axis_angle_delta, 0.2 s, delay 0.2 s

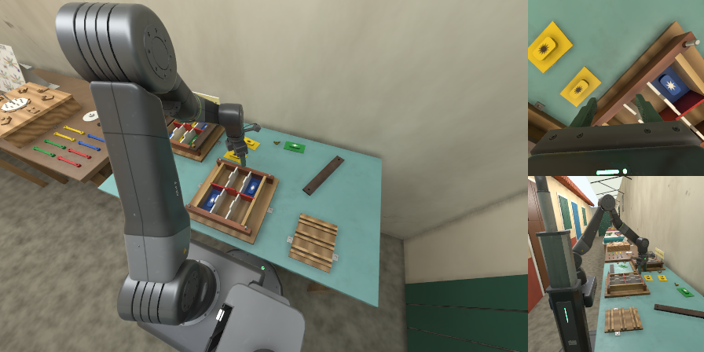R 144 -501 98, 0 1 -100, -74 67 1, 71. Base. Head -68 56. Camera -144 -69 710, 21 -52 -83, -93 -37 0

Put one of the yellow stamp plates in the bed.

position: 6.0 -5.7 -3.1; rotation: 0.00 -0.01 1.00 32.4
head: 0.1 0.0
